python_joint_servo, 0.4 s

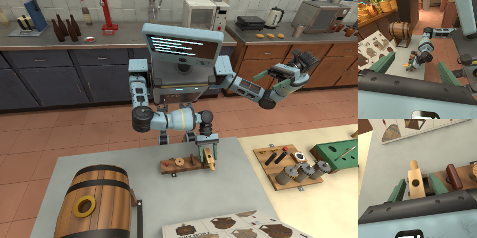R joints 126 2 -98 101 -140 91 102, 562 71 58, 76 1 -65, 1 -100 -1, 62. L joints 100 52 3 102 -54 98 -28, 420 304 400, 19 -93 -32, -96 -11 -25, 110. Torso joints 278. Base. Camera 959 -191 793, -67 15 -72, 17 98 5
right.servo_j([2.195, 0.043, -1.705, 1.763, -2.441, 1.589, 1.772])
right.gripper.move(0.062)
left.servo_j([1.744, 0.905, 0.058, 1.787, -0.946, 1.703, -0.496])
left.gripper.move(0.110)
torso.move(0.278)
base.move(0.000, 0.000, 0.000)

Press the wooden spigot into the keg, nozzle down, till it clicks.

right.servo_j([2.185, 0.043, -1.714, 1.761, -2.453, 1.583, 1.776])
